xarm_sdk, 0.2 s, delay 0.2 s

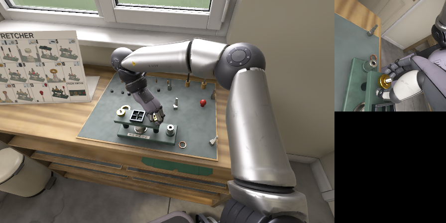R 437 -94 923, 0 1 -100, -92 -40 0, 32, tips 13 17 105, 20 61 106, 5 62 105, -8 34 56. Base. Head -20 51. Camera 123 -27 1349, 59 -21 -78, -34 -94 0
arm.set_servo_cartesian([436.9, -94.1, 922.8, -179.8, 0.3, -66.5])
arm.set_gripper_position(334)
arm.move_thumb(12.9, 17.1, 104.7)
arm.move_index(20.4, 61.2, 105.5)
arm.move_middle(4.8, 61.5, 105.5)
arm.move_ring(-8.3, 33.7, 55.5)
base.move(0.0, 0.0, 0.0)
head.move(-20.1, 51.3)

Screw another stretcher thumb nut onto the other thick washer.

arm.set_servo_cartesian([436.3, -95.2, 924.2, -180.2, 0.0, -5.7])
arm.set_gripper_position(330)
arm.move_thumb(13.0, 16.9, 104.7)
arm.move_index(20.5, 60.7, 105.5)
arm.move_middle(4.8, 61.1, 105.5)
arm.move_ring(-8.3, 33.7, 55.6)
base.move(0.2, 0.1, 0.0)
